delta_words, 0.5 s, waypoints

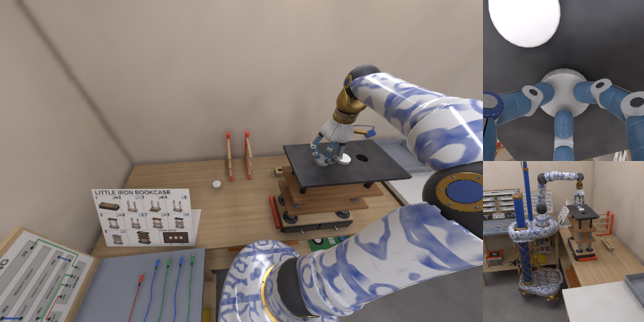R 295 397 413, 1 100 0, -71 0 -70, 21, tips 0 -18 146, 16 9 146, -16 9 146. Base. Head -6 46. Camera 1607, 0 71 70, 100 0 0

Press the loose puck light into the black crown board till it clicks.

R right 1 down 11 tipaway 0 close 21t500510496i487493494m513493494 B500500500
